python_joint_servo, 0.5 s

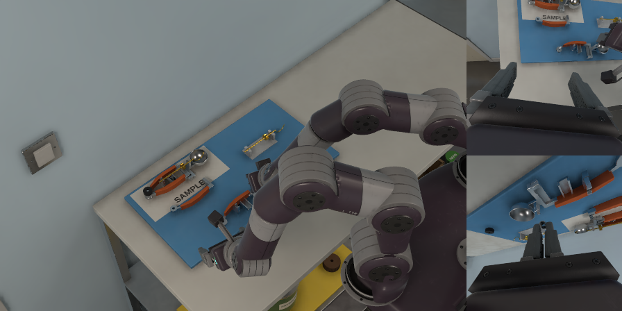R joints -48 58 7 87 -70 38 131, 489 93 88, 56 -25 -79, 38 92 -2, 10. L joints 47 1 53 114 100 38 23, 369 323 172, 64 -21 -74, -26 -97 5, 94. Torso joints 827. Base. Camera -239 803 1446, 48 -41 -78, -68 -73 -3
right.servo_j([-0.834, 1.021, 0.117, 1.513, -1.229, 0.659, 2.290])
right.gripper.move(0.010)
left.servo_j([0.827, 0.016, 0.926, 1.982, 1.752, 0.671, 0.401])
left.gripper.move(0.094)
torso.move(0.827)
base.move(0.000, 0.000, 0.000)

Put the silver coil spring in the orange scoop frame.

right.servo_j([-0.917, 1.017, 0.293, 1.492, -1.863, 0.693, 2.702])
right.gripper.move(0.008)
left.servo_j([0.826, 0.017, 0.926, 1.980, 1.752, 0.672, 0.401])
